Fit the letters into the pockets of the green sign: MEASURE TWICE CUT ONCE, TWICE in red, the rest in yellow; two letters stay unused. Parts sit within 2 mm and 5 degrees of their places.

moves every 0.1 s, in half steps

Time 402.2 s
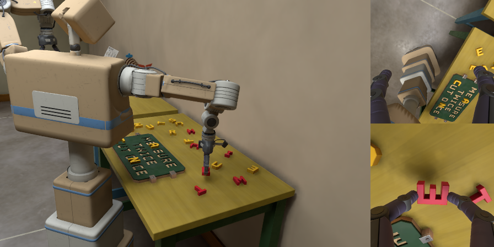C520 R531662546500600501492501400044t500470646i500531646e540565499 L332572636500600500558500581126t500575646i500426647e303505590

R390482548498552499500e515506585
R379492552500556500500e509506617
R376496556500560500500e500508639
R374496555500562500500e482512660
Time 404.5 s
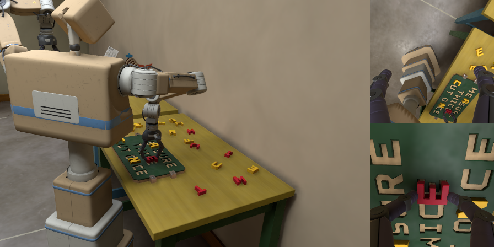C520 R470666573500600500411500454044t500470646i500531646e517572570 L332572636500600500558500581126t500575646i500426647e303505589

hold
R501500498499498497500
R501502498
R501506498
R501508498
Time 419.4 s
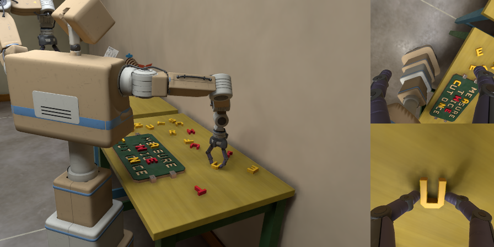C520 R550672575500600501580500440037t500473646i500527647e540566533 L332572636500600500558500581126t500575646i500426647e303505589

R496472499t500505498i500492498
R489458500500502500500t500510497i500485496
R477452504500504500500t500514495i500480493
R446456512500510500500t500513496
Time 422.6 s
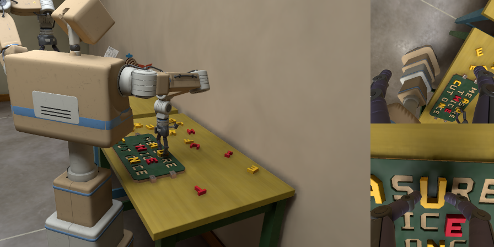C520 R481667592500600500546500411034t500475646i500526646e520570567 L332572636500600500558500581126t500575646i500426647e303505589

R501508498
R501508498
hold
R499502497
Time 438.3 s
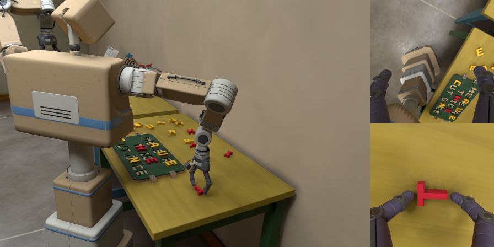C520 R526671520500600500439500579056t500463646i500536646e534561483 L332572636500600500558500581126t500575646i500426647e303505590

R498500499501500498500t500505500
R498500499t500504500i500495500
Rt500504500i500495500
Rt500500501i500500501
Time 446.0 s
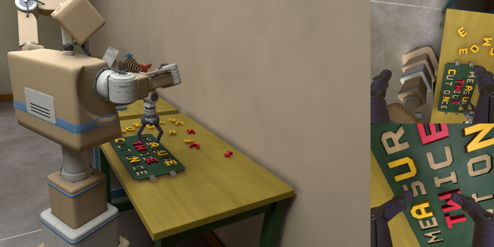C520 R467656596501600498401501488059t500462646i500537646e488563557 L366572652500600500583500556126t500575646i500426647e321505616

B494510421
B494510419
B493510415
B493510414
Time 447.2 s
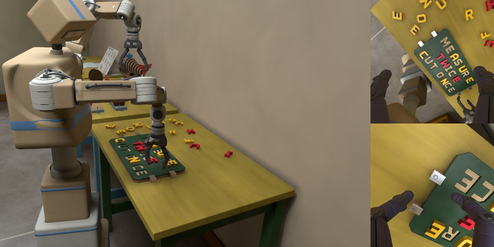C520 R479656537500600498417501556059t500462646i500537646e470563493 L439572645500600500599500488126t500575646i500426647e382505648

B495507438
B495507444
B496506452
B497505460
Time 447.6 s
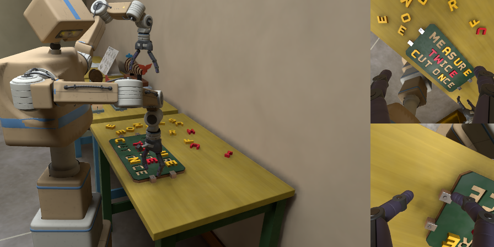C520 R476656524499600498427501568059t500462646i500537646e459563482 L453572637500600500596500473126t500575646i500426647e398505649

B497504465
B498503474
B499502483
B499501491
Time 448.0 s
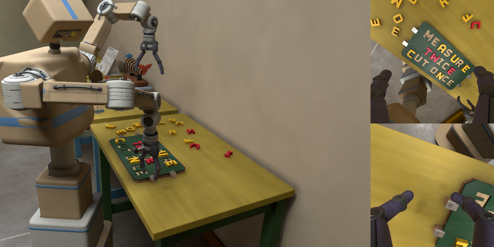C520 R474656518499600498432501573059t500462646i500537646e453563476 L460572633500600500594500466126t500575646i500426647e406505648

hold
hold
hold
hold
R499488497 L496512500500496500500t500495500i500506500
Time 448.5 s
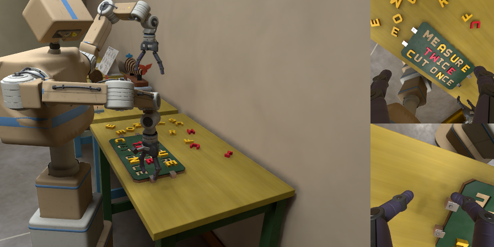C520 R474656518499600498432501573059t500462646i500537646e453563476 L460572632500600499594500466126t500575646i500426647e407505648

R497478497e499478502 L493534508500488500500t500488500i500512500
R496468494e501468496 L487574523500474500500t500488500i500512500
R494462489500502500500e499468491 L482612536500460500500t500490500i500511500
R491464473500504500500 L480630542500450500500t500493500i500511500
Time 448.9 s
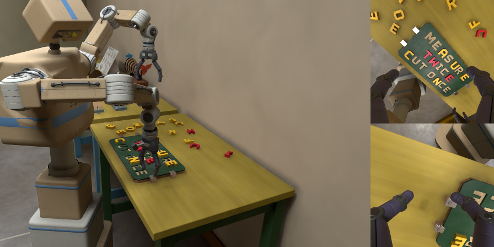C520 R473651517499600498432501573059t500462646i500537646e453557475 L458587637500600499598500483105t500561646i500440647e407513658

R487472456500506500500 L479634543501446498500t500495500i500511500
R485484443500510500500 L477624543501446498500t500495500i500511500
R483494438502510501500 L477618543503444499500t500494500i500511500
R482498435502510501500 L478610547502444501500t500493500i500511500
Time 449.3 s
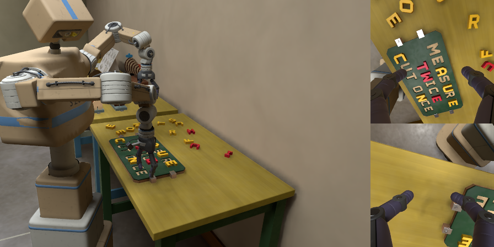C520 R471647507500600498437501577059t500462646i500537646e453555463 L454615647500600499598500522085t500554646i500453647e408533671

R482498435500510500500 L478602547500444500500t500492500i500511500
R483498438500510500500 L478590547501446498500t500492500i500505500
R481498437500510500500 L478584547503444499500t500492500i500505500e483574521
R481498437500510500500 L478574547503446499500t500492500e478566517
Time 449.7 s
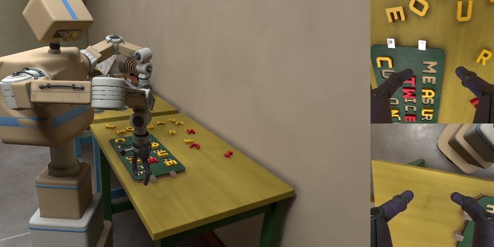C520 R467647493500600499442501582059t500462646i500537646e450555449 L450636657500600499581501559066t500544646i500462647e404550678

R482498435500510500500 L478566547503446499500t500492500e478554513
R484498436500510500500 L480560548503444499500t500497499i500510498e479544511
R483498438500510500500 L480554548501444498500t500497500i500501500e478534507
R481498437500510500500 L480546548501444498500t500498500e479526505
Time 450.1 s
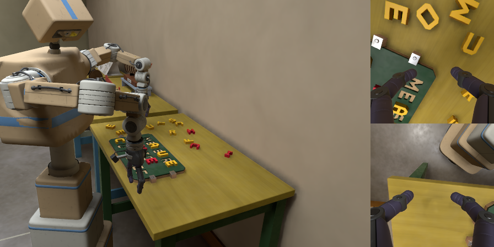C520 R464647481500600499449501586059t500462646i500537646e446555437 L446649668500600500551501586053t500538646i500468646e398560680

R481498437500510500500 L478536545503446499500e483518504
R483498438500510500500 L478530545502446501500e486514503
R484498436500510500500e468494454 L480528546500446500500
R483498438500510500500 L480522546501446498500
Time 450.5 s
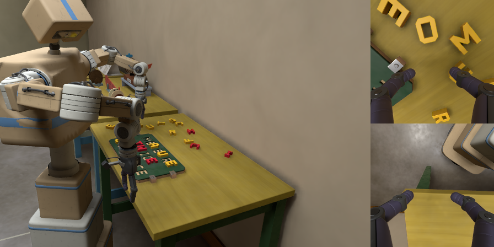C520 R461647468500600499455501589059t500462646i500537646e439554425 L442657678499600500513500599054t500536646i500465647e394564681

R484498436500510500500 L478516547501444498500
R481500437500510500500 L478510547502444501500
R481498437500510500500 L480506546502446501500
R484498436500510500500 L480510546503448499500
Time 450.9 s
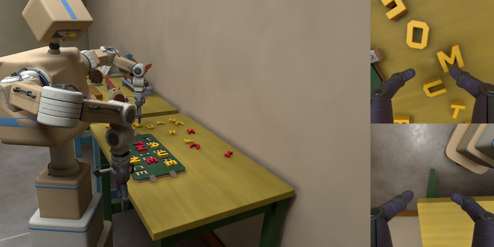C520 R458647455500600500462500592059t500462646i500537646e430555415 L438660688499600500473500596054t500536646i500465647e392565681

R484498436500510500500 L482514542501450498500
R483498442500510500500 L483520532500462500500
R485498449500508500500 L490524520502476501500
R490498464500506500500 L495522509502488501500
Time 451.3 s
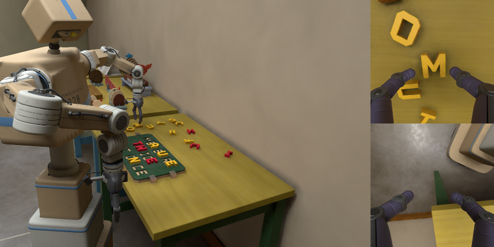C520 R455647443500600500468500595059t500462646i500537646e421556408 L435665695499600500447500585054t500536646i500465647e392565681

R493498478 L497516501
R495498490 L499506497501500498500
L499500497
hold
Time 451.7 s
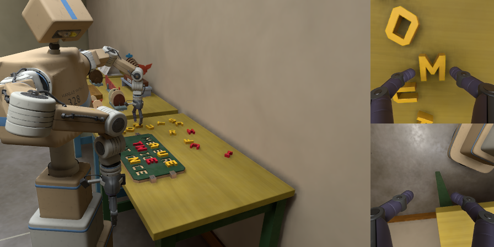C520 R454647440500600500469500595059t500462646i500537646e419556407 L435668696500600500445500584054t500536646i500465647e394565681

L496496499
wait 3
L499496497
hold
L499496497
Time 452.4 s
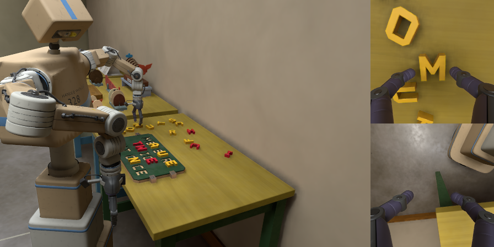C520 R454647440500600500469500595059t500462646i500537646e419556407 L435668695500600500445500584054t500536646i500465647e393565681

hold
hold
L498504499
L496514499
L496516499
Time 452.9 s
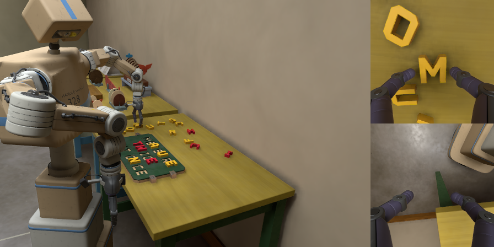C520 R454647440500600500469500595059t500462646i500537646e419556407 L435670695500600500445500584054t500536646i500465647e395565681

L496512499
L498506499500500500500
hold
hold
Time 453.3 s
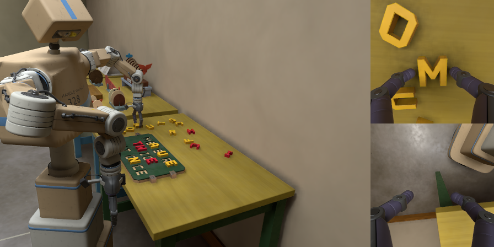C520 R454647440500600500469500595059t500462646i500537646e419556407 L435672695500600500445500584054t500536646i500465647e396565680

hold
L496498499t500495500i500505500
hold
L498498499t500495500i500505500
L498498499t500494500i500506500
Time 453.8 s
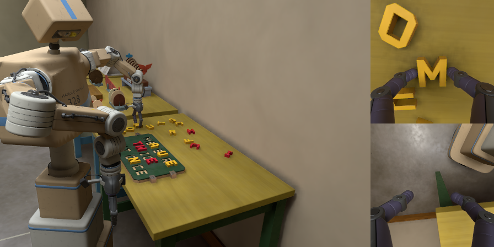C520 R454647440500600500469500595059t500462646i500537646e419556407 L435672696500600500445500584045t500531646i500469647e397565680

Li500506500
L498494499t500498499i500504499
L498486499t500493498i500511497
L497474497500502500500t500488496i500519494
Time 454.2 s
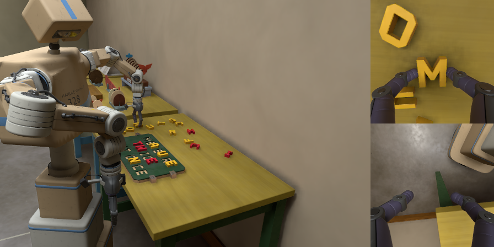C520 R454647440500600500469500595059t500462646i500537646e419556407 L435671696500600500446500584041t500529646i500471647e396565680

L498460493500508500500t500486496i500520494
L502450490500516500500t500485496i500520494
L509454476500540500500t500486496
L515464461500564500500
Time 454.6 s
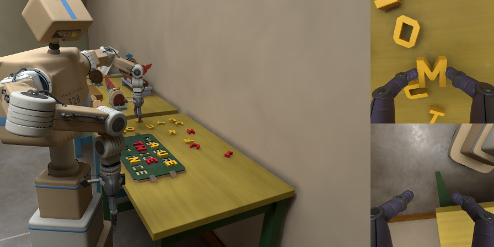C520 R454647440500600500469500595059t500462646i500537646e419556407 L436662692500600500464500593040t500528646i500472646e391566681

L519480450500582500500
L519490445500592500500
L520496441500596500500
L520498441500596500500
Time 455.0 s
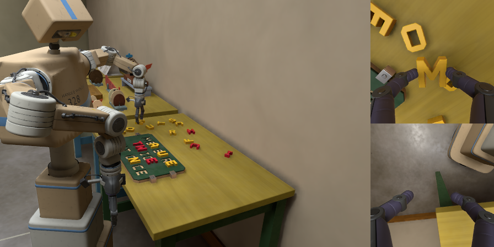C520 R454647440500600500469500595059t500462646i500537646e419556407 L441661681500600501529499596040t500528646i500472646e393564681

L519498443500594500500
L522496442498596499500e534498494
L521496444498596499500e535500492
Re503502499 L521496444500596500500e538500491
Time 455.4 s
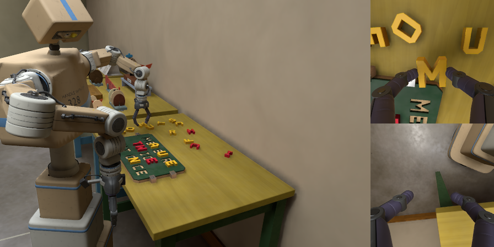C520 R454647440500600500469500595059t500462646i500537646e419556407 L446661669500600500584500554040t500528646i500472646e399564680

L519496443500594500500
L519498443498594499500
R498500499 L521498444498596499500
L519496443500596500500
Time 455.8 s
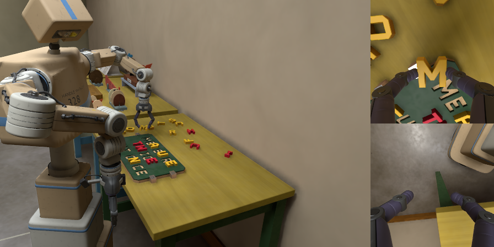C520 R454647440500600500469500595059t500462646i500537646e419556406 L450661657500600500599500487040t500528646i500472646e407563678

L519496443500596500500
L521498446500594500500e551492479
L521502446500594500500e555490474
L520506448498588499500e549504474
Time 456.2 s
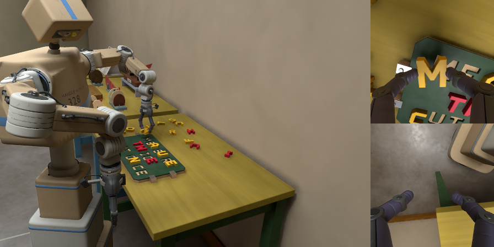C520 R454647440500600500469500595059t500462646i500537646e419556407 L455661646500600500569500428040t500528646i500472646e418562673

L513514460498566499500e536516479
L507518475500544500500e528514483
L502516488500522500500
L500512496
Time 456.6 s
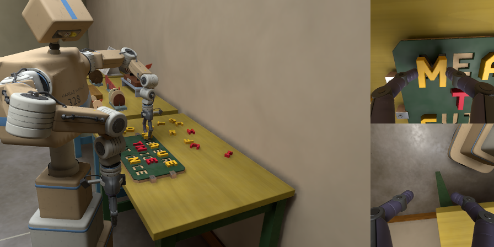C520 R454647440500600500469500595059t500462646i500537646e419556406 L457665641500600500546500411040t500528646i500472646e423564670

L497506501
hold
hold
hold
L499498497499500497500
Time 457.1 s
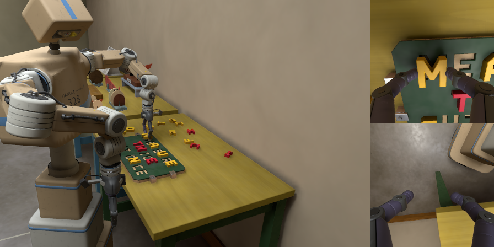C520 R454647440500600500469500595059t500462646i500537646e419556406 L457666641500600500547500411040t500528646i500472646e424565670

L499502497
L499506497501498498500
L498506499501498498500
L498506499
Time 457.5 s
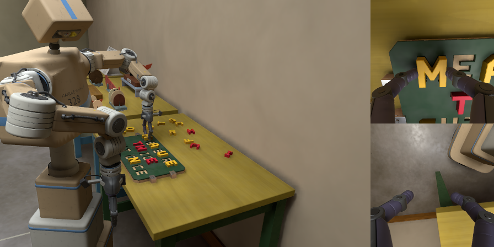C520 R454647440500600500469500595059t500462646i500537646e419556406 L457667641501600500547499412040t500528646i500472646e423565670

L498508499
L498506499
hold
hold
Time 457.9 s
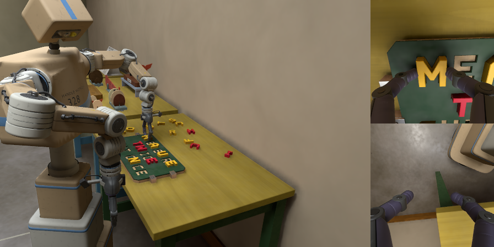C520 R454647440500600500469500595059t500462646i500537646e419556406 L457669641501600500547499412040t500528646i500472646e424566670

L499496502
L499492502
L500490500
L498490499
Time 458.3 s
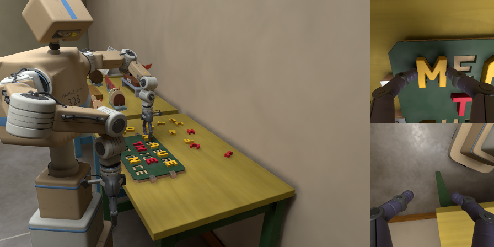C520 R454647440500600500469500595059t500462646i500537646e419556407 L457668641501600500547499412040t500528646i500472646e423566670

hold
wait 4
L497498501
hold
hold
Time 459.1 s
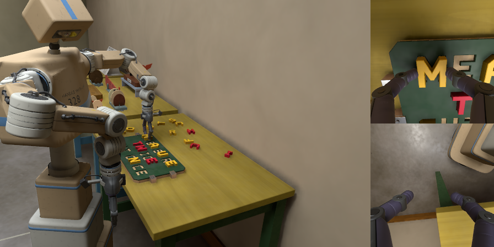C520 R454647440500600500469500595059t500462646i500537646e419556406 L457667641501600500547499412040t500528646i500472646e423565670

hold
L497496501
L497494501
L498492499
L496492499502500501500
hold
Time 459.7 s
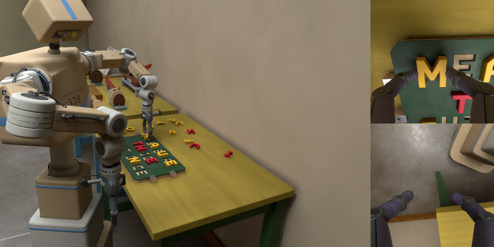C520 R454647440500600500469500595059t500462646i500537646e419556406 L457666641501600500547500412040t500528646i500472646e423565670

L498496499
hold
hold
L500498500
L501500498497502501500
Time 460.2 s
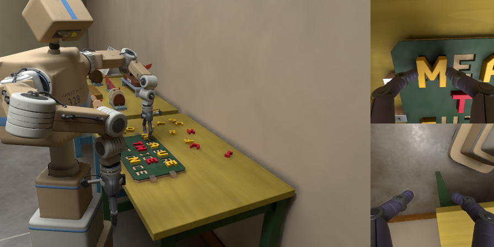C520 R454647440500600500469500595059t500462646i500537646e419556406 L457666641501600500547500412040t500528646i500472646e423565670

L499504497
L498506499
L498508499
L498508499
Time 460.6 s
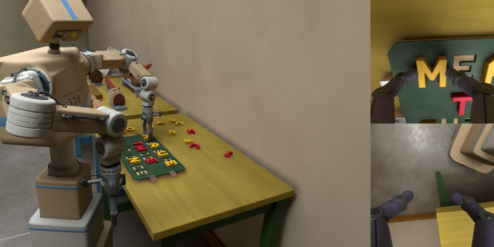C520 R454647440500600500469500595059t500462646i500537646e419556406 L457668641500600499546499411040t500528646i500472646e424566669

L498506499
hold
hold
hold
Lt500493499i500511498
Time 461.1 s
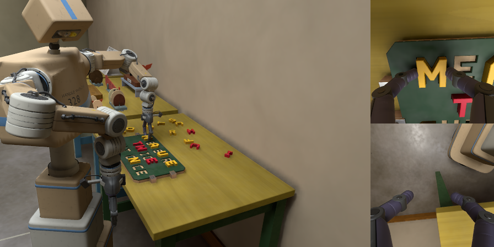C520 R454647440500600500469500595059t500462646i500537646e419556406 L457669641500600499546499411040t500528646i500472646e424566669

Lt500501500i500501500
Lt500502500i500498500
Lt500504500i500496500
L497490501t500508500i500492500
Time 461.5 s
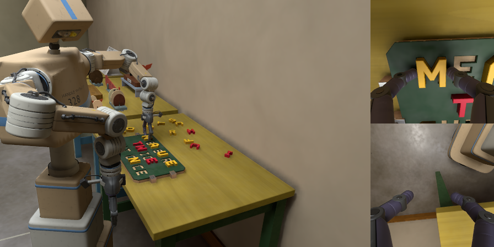C520 R454647440500600500469500595059t500462646i500537646e419556406 L457669640500600499546499411047t500532646i500469646e424566669

L497480503500498500500i500492500
L491470507500494500500
L483466517500484500500i500498500
L462468543500462500500
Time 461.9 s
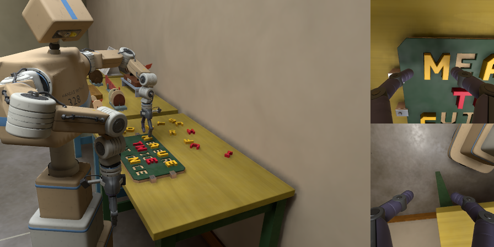C520 R454647440500600500469500595059t500462646i500537646e419556406 L455663643501600499554499416059t500538646i500462646e421564672

L438476573500438500500
L419486593500422500500
L412496601500414500500
L410506603502410501500
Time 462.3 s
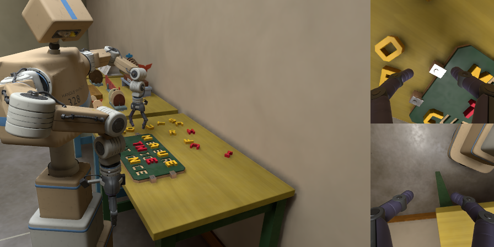C520 R454647440500600500469500595059t500462646i500537646e419556406 L439661663501600499592499460059t500538646i500462647e398565680

L417512595502416501500
L436520572502436501500
L457524550500456500500
L478522524500478500500e494508498
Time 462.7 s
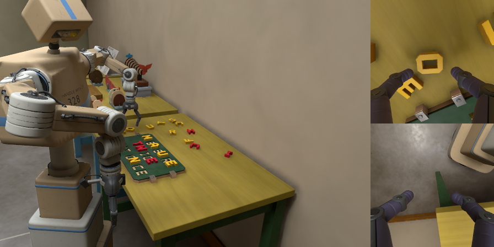C520 R454647440500600500469500595059t500462646i500537646e419556407 L427666677501600500600499501059t500538646i500462647e382565681

L493516508e504508500
L498508499502500501500
hold
hold
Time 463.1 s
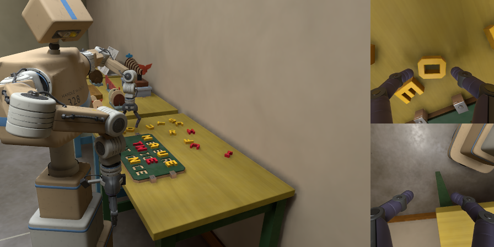C520 R454647440500600500469500595059t500462646i500537646e419557407 L426668677500600500600500502059t500538646i500462647e383566681

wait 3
L501496498
L501496496
hold
hold
